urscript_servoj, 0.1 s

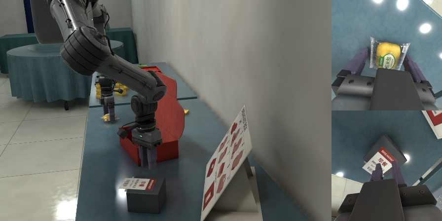R joints 29 69 -73 117 -56 -35 83, 262 -330 931, 1 1 -100, 64 -77 0, 26. L joints 28 78 -117 79 -1 0 -63, 85 603 809, 0 0 -100, -36 93 0, 94. Torso joints 630. Base. Camera 222 -1498 1479, 9 95 -30, 99 -10 -4
servoj([0.4977, 1.2117, -1.2827, 2.0386, -0.9809, -0.6081, 1.4544]) # right
rq_move(184) # right
servoj([0.4944, 1.3585, -2.0477, 1.3789, -0.0242, 0.0068, -1.1052]) # left
rq_move(1) # left
set_torso([0.630])
set_base([0.000, 0.000, 0.0000])

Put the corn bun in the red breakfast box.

servoj([0.4673, 1.3100, -2.0467, 1.3209, -0.0026, 0.0164, -1.0831]) # left
rq_move(0) # left
set_base([0.000, 0.000, 0.0002])
